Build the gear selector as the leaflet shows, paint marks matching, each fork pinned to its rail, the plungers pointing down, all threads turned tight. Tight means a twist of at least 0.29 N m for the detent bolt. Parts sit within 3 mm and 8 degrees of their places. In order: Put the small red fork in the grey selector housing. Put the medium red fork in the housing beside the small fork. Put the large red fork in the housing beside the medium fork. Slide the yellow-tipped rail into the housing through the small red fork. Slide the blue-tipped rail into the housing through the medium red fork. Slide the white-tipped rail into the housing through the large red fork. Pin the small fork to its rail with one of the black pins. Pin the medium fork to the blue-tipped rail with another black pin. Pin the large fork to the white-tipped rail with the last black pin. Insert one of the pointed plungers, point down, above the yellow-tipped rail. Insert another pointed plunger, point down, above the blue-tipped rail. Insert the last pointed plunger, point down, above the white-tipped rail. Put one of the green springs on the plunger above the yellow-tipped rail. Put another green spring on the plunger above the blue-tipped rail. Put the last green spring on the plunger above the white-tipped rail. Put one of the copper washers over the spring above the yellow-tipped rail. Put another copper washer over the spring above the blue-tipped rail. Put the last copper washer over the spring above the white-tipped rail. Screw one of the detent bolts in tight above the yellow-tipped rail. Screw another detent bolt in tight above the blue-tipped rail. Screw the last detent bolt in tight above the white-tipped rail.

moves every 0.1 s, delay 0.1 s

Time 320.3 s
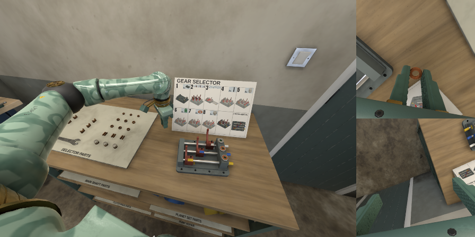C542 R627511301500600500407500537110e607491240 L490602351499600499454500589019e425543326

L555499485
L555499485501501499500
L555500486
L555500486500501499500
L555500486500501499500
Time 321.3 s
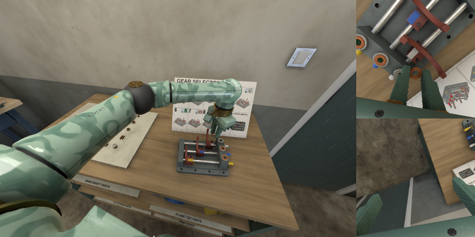C542 R627511301500600500407500537110e607491240 L548603335500600499458501591019e478544320

L508513499
L501505500
hold
hold
L500501500501500500500
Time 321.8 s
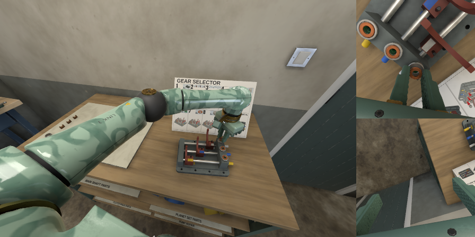C542 R627511301500600500407500537110e607491240 L551608335501600499458501591019e481547318

L499503500
L499503499
L499502499
hold
hold
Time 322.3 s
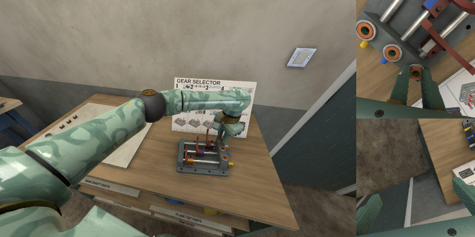C542 R627511301500600500407500537110e607491240 L551609334501600500458500591019e480547318

hold
L500500500500500499510
L500500500501500499508
hold
hold
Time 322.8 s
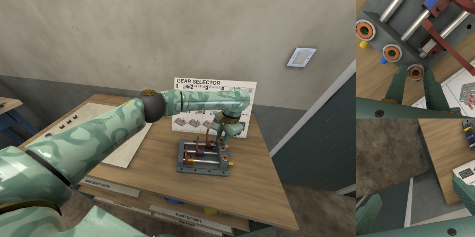C542 R627511301500600500407500537110e607491240 L551609334502600500458500591027e480547318

hold
hold
L499486500
L496474500500500500506
L478477500500498501500
L457488500499496501500
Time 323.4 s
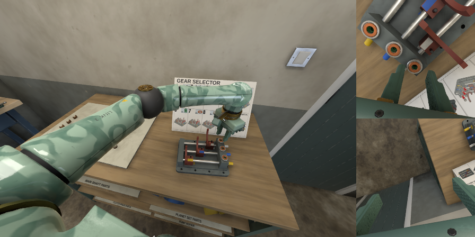C542 R627511301500600500407500537110e607491241 L548602335501600501457500590033e475543321

L445496501499495500500
L442499501499495500500
L442501500499495501500
L443501500499496501500
L442501500499496501500
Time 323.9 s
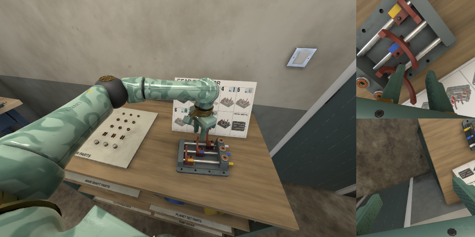C542 R628511301500600500407500537110e607491240 L518601336502600501450500586033e445541328

L442501500499495501500
L442501500499495501500
L442501500499495501500
L442501500499495501500
L442501500499495501500
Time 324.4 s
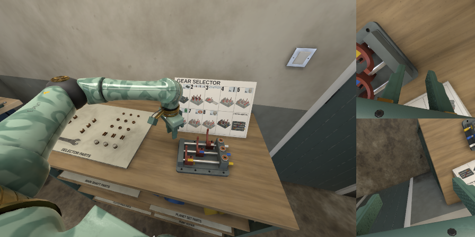C542 R627511301500600500407500537110e607491240 L488601336501600500442500582033e416540323

L443501500499495501500
L443501501499495501500
L442500501500496501500
L442500500500496501500
L442501500499495501500
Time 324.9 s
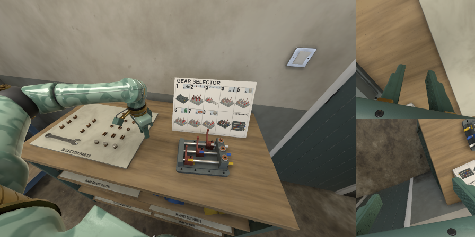C542 R627511301500600500407500537110e607491240 L458601337500600501436500577033e391540308

L442501500499495501500
L443501500499495500500
L444502500500495500500
L448511501500496501500
L455522501500496501500
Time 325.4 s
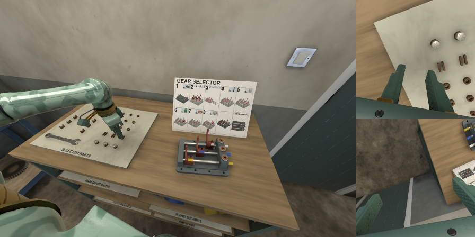C542 R627511301500600500407500537110e607491241 L428603338500600500429500571033e376540289

L472528500
L488528500
L497518500
hold
hold
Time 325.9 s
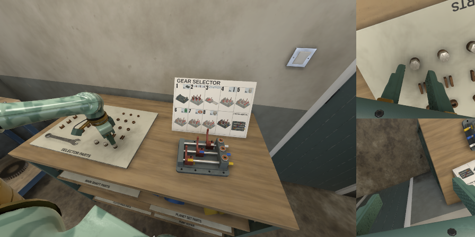C542 R627511301500600500407500537110e607491240 L421614338500600500428500569033e374540286

hold
L501511500
L502522500
L501523500
L500516500
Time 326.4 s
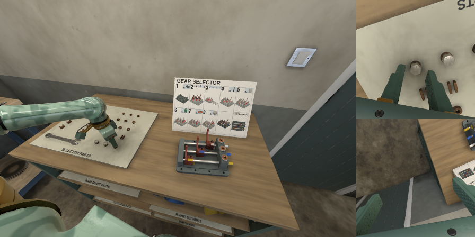C542 R627511301500600500407500537110e607491240 L421620338500600499428500569033e375541287

L500508499
hold
hold
L500499500501500500467
hold
L500500499
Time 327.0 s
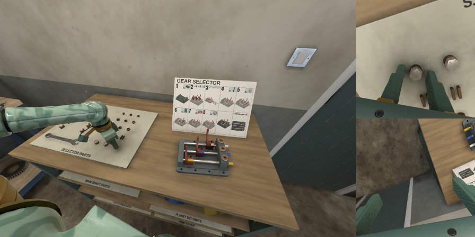C542 R627511301500600500407500537110e607491240 L421623339500600500428499569017e375542288

hold
hold
hold
L500492499
L500482499
L500467500
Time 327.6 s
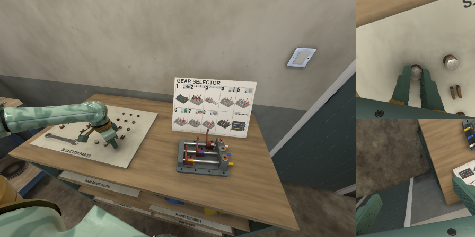C542 R627511301500600500407500537110e607491240 L421621338500600500428500569016e375541287

L502456500500499500500
L512454497499498500500
L524458495499497500500
L539473493499494500500
L550490491499492500500
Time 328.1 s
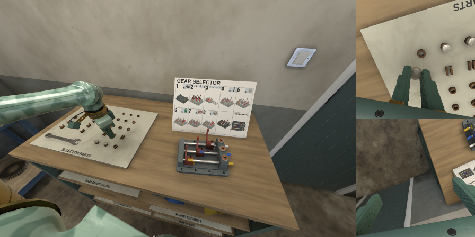C542 R627511301500600500407500537110e607491240 L428600337500600501425500566016e376539289

L556498490500492500500e523500535
L557499489500492500500e528498537
L556499489500492500500e530499536
L556500489500492499500e536499536
L556499489500492499500
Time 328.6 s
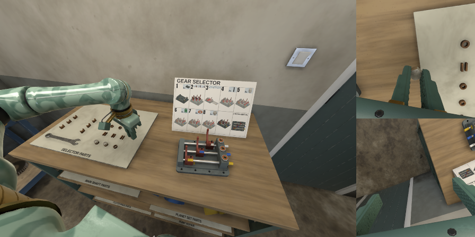C542 R627511301500600500407500537110e607491240 L457599331499600500416499554016e392539308

L555499489500491499500
L556499489500491499500
L556499489500492499500
L556499489500492499500
L556499490500492499500
